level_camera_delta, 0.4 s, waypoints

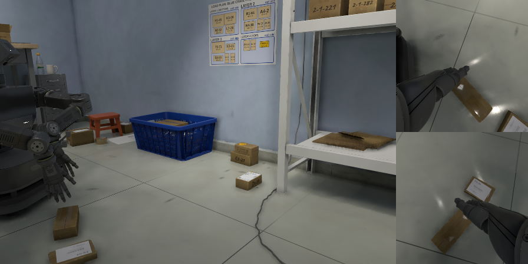R -560 445 1109, -13 68 73, 39 71 -59, 31, tips 58 74 73, 28 114 88, 5 121 93, -18 114 89, -40 96 78. L -597 444 1218, 36 68 -64, 7 -70 -71, 31, tips 58 -74 73, 27 -114 88, 5 -122 93, -18 -114 89, -40 -96 77. Base. Camera 673, -1 22 97, 100 3 0

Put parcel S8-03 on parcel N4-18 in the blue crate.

R499652499500500500501t500500500i499500500r500500500l500500499 L499653500500500500499t500500500i501499500m500500500r500499500l500500499 B500500500
